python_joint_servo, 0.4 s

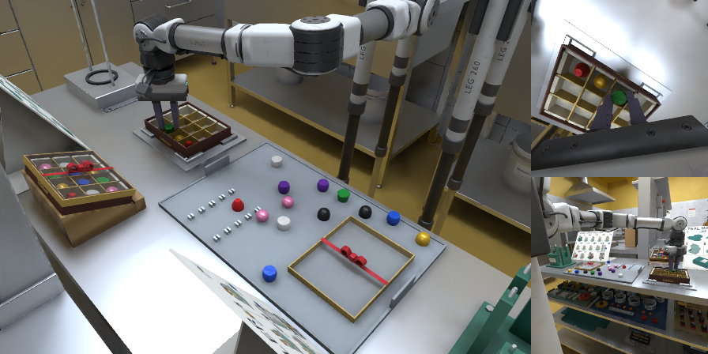R joints -4 93 97 83 86 84 59, 700 -357 52, -1 0 -100, 66 -75 -1, 26. Torso joints 615. Camera 1209 397 604, -59 -50 -63, -66 75 1
arm.servo_j([-0.063, 1.628, 1.686, 1.457, 1.495, 1.466, 1.034])
arm.gripper.move(0.026)
torso.move(0.615)

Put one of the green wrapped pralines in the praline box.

arm.servo_j([-0.066, 1.628, 1.686, 1.460, 1.496, 1.465, 1.034])
arm.gripper.move(0.041)
